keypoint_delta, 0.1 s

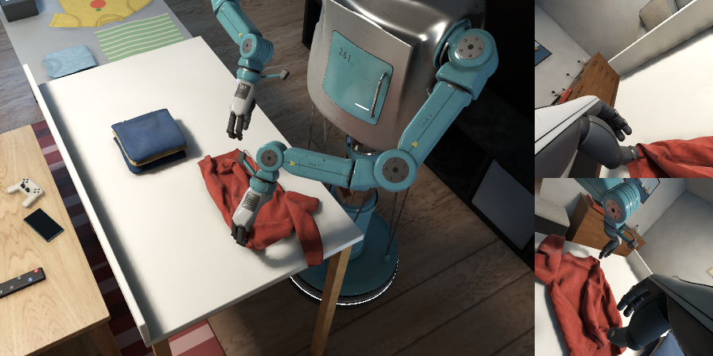R -42 1027 1041, -4 100 -8, -42 -9 -90, 30, tips 15 24 124, 21 70 126, 4 69 125. L -26 1108 759, -1 100 0, 47 0 88, 20, tips 15 -29 124, 21 -64 126, 4 -65 125. Base. Camera 1171, 2 76 65, 100 -3 0

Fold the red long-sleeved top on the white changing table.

R500500500502501504498500496t500500500i500499500m500500500 L504485497505500502495500498t500500500i500500500m500500500 B500500500
